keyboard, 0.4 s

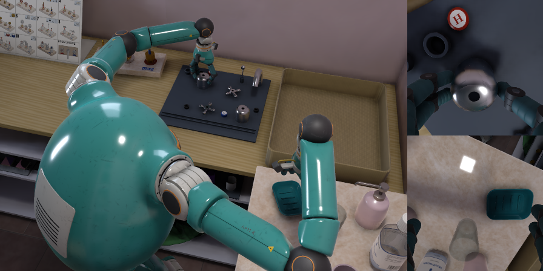R 255 933 677, -1 100 0, -19 0 98, 126, tips 0 -75 146, 12 74 147, -12 74 147. L 13 1141 1393, 0 100 -1, 75 -1 -66, 48, tips 0 33 145, 12 -33 147, -12 -33 147. Base. Camera 1187, 1 73 68, 100 -1 0

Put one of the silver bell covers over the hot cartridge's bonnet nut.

L> a1 r18 w1 x17 thumb 0 -9 -2 index 0 9 -2 middle 0 8 -1
